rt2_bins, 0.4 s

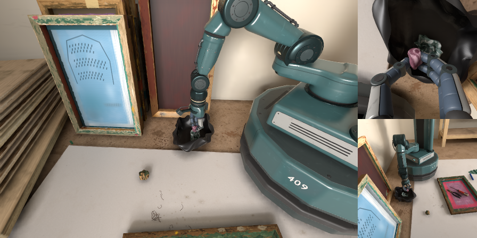R 391 241 111, -1 1 -100, 94 -35 -1, 8, tips 0 -16 122, 10 7 124, -10 7 123. Camera 42 639 622, 57 -49 -66, -66 -75 -1

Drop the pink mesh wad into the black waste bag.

0 139 125 113 128 128 128 238 128 128 128 128 128 128 128 128 128
